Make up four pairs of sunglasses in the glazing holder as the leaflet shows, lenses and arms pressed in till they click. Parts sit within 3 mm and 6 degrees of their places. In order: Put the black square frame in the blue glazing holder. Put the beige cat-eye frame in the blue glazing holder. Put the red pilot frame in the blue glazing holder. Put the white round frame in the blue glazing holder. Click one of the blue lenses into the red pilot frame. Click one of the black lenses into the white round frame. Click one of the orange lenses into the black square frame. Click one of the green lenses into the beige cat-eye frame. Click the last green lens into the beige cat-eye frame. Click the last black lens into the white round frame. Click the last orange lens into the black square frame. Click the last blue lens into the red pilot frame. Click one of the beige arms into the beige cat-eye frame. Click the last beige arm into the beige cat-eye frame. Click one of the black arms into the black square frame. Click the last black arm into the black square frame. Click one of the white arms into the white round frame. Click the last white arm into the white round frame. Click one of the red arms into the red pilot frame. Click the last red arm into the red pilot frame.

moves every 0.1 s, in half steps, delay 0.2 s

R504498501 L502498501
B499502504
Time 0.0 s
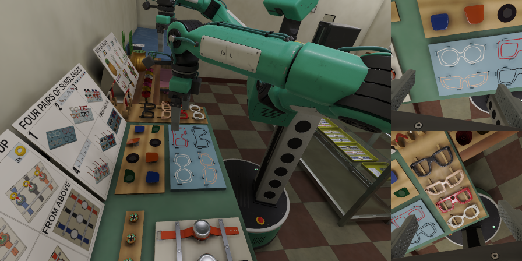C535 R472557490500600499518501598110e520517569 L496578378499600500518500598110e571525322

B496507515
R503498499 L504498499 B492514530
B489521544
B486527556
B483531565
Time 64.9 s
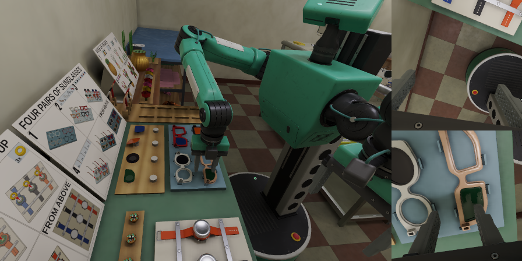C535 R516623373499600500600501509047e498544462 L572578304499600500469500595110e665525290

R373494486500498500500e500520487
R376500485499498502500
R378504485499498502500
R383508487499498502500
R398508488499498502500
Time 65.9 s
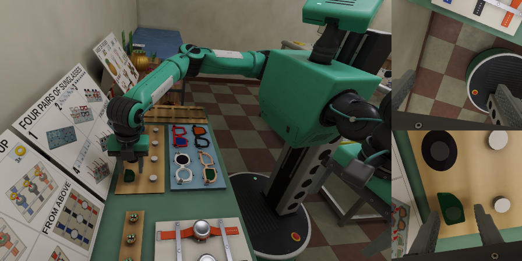C535 R461624366501600500599499512047e500557450 L572578304499600500469500595110e665525290

hold
R503508497499496502500
R503518492500492500500
R504520495500492500500
R502516501
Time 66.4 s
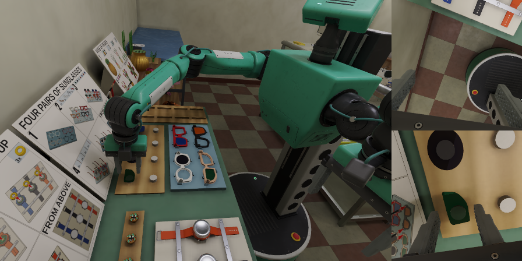C535 R461625366500600500599500513047e501558450 L572578304499600500469500595110e665525290

R501510504
hold
hold
R502498501500500500479
hold
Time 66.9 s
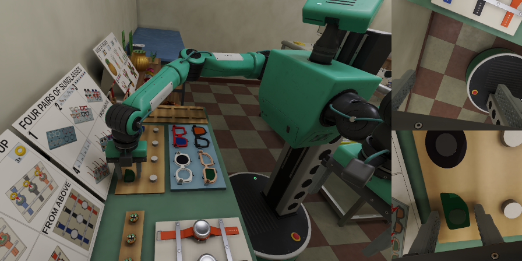C535 R461629365500600500599500516047e501560448 L572578304500600500469500595110e665525290

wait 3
R501498503500500500492
hold
hold
R509480505
R519466511
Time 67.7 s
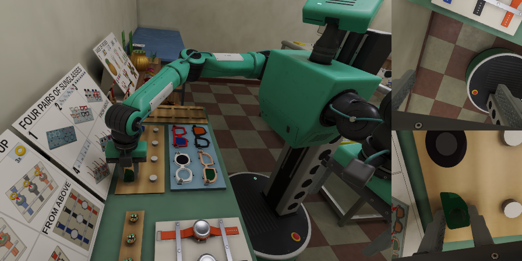C535 R461629365500600500599500516031e501560448 L572578304499600500469500595110e665525290

R547466523
R576478536
R600484547
R614488554499500497500e483460570
R620492556e489462560
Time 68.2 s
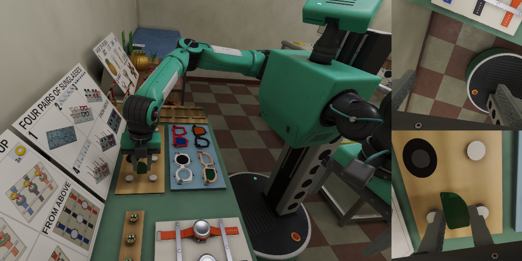C535 R473623370499600500599501516031e498553457 L572578304499600500469500595110e665525290

R621496555
R621502555
R619506554
R611508551
R598510546
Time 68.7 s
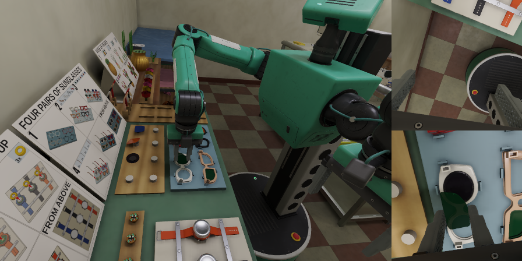C535 R507623386499600500599501516031e495543475 L572578304500600500469500595110e665525290

R572510535e501492503
R546506521e503490499
R524502511
hold
hold
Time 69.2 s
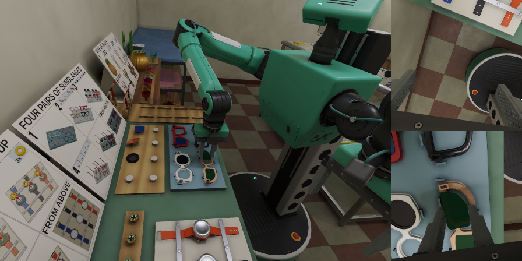C535 R524625393499600500599501516031e495540476 L572578304499600500469500595110e664525290

hold
R504506501
R506514500
R504516499500502500500
R502512501
R501506503
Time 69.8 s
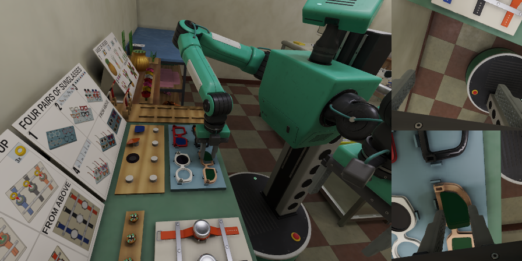C535 R525626393499600500599501517031e495541476 L572578304500600500469500595110e665525290

R501502503500500500510
R501500503500500500505
R501500503
hold
hold
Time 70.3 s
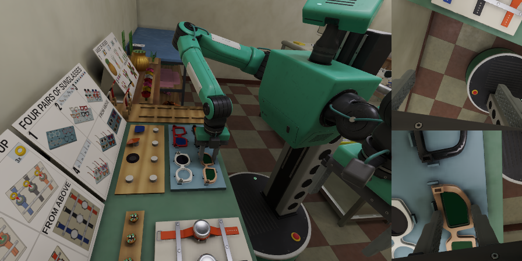C535 R525629393500600500599500515036e495542475 L572578304499600500469500595110e665525290

R501496503
R501492503498500499463
hold
hold
hold
hold
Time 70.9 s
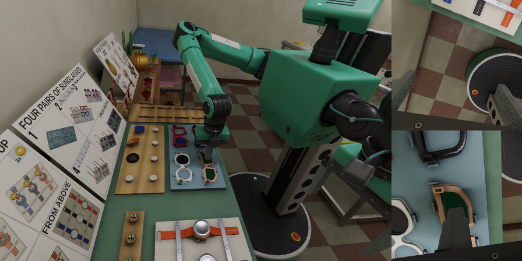C535 R525628393500600500599500515000e495542476 L572578304499600500469500595110e665525290

R501504504
R500510506
R500514506
R501520504
R501524504
R501526504
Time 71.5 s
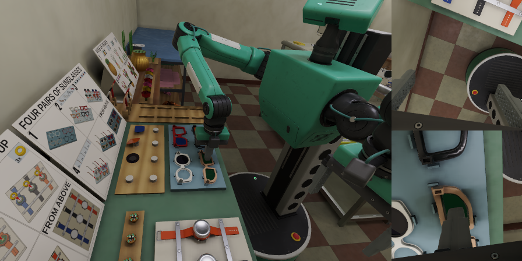C535 R525629393500600499599500515000e495542476 L572578304499600500469500595110e665525290

R501526504
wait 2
R501514504
R500498506503500499540
R496482505502500501540
R489468502500500500540
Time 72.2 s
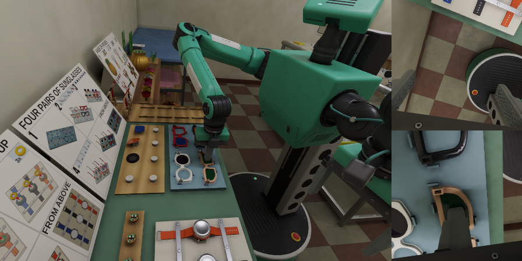C535 R525629393500600500599500516000e494543476 L572578304499600500469500595110e664525290

R460466498500500500527
R426476494
R396486492500502500500
R380490490499504502500e495510513
R372492490499504502500e497512503
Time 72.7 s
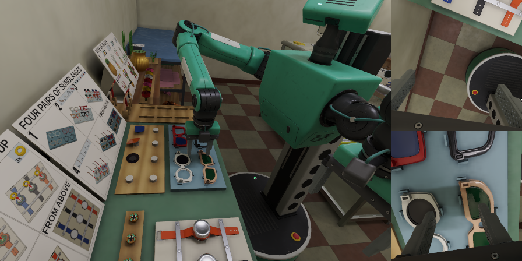C535 R510623392500600500599500515059e494542480 L572578304499600500469500595110e665525290

R372496490499504502500e496520492
R372502490499504502500e495530483
R372504490499504502500e497532473
R383508489499504502500e500532466
R397510490499504502500e503530463
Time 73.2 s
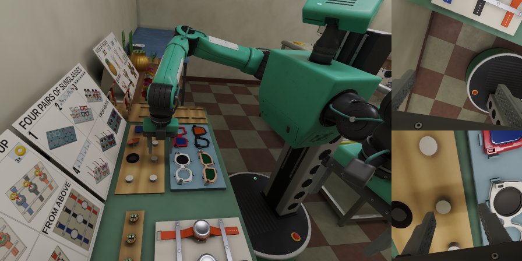C535 R478622389500600500599500512059e493546480 L572578304499600500469500595110e665525290

R426508494
R452506497
R479502499
R494498500
hold
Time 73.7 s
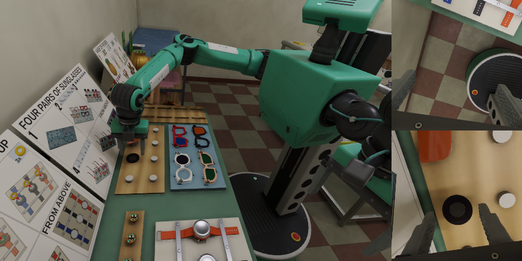C535 R457625387501600500600499509059e493553472 L572578304499600500469500595110e665525290

hold
R505508498
R508516495
R508520496
R504516499
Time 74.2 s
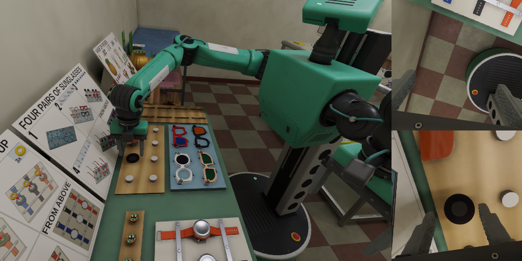C535 R457626387500600500600500509059e493553471 L572578304499600500469500595110e665525290

R504510501
R501504503
hold
hold
R501498503500500500480
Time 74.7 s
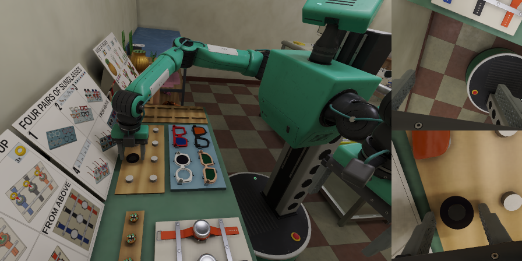C535 R458629386500600500600500509059e493555471 L572578304500600500469500595110e665525290

hold
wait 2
R502498501
R502498501500500500492
hold
hold
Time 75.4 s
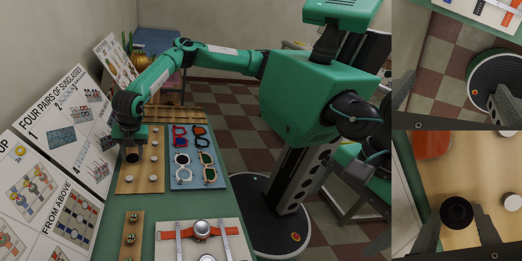C535 R458629386500600500600500509044e493555470 L572578304499600500469500595110e665525290

R511480500
R525464496
R559466485
R597480474
R621488465
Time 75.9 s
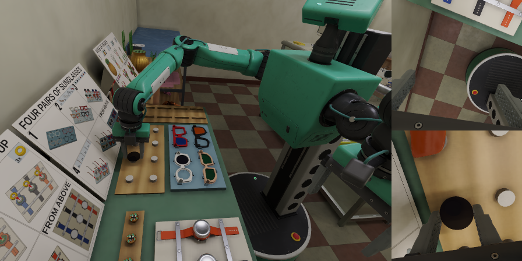C535 R460626385500600500600500509044e494553471 L572578304500600500469500595110e665525290

R630494464
R627502466e512484468
R618508468e514486462
R587508476
R556504486
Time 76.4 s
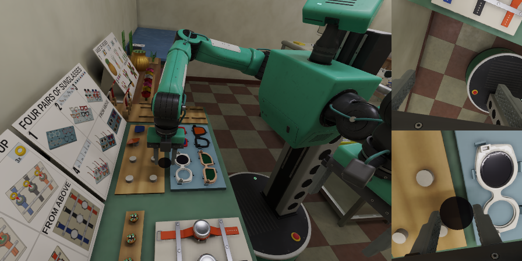C535 R490623376499600500600501509044e496547467 L572578304500600500469500595110e665525290

R527502495
hold
hold
hold
R499506502498504499500
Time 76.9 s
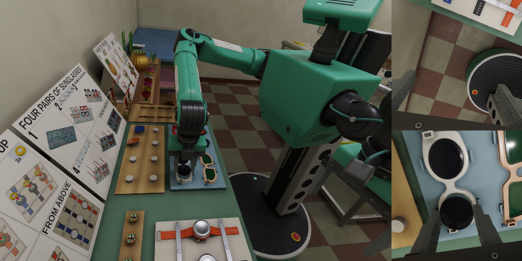C535 R504625372500600500600500509044e497546462 L572578304500600500469500595110e664525290

R502514501
R501514503
R501510503
R501508503
R501504503499502502510
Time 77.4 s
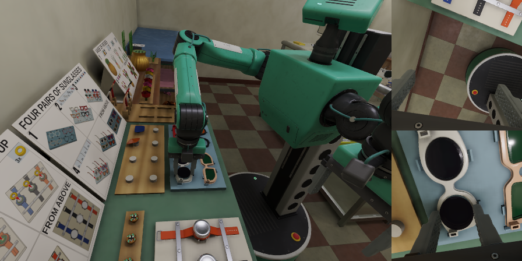C535 R504627372500600500600500508044e497547462 L572578304500600500469500595110e665525290

R501500503499502502506
R502498501500500500500
R502494501
R501492503
hold
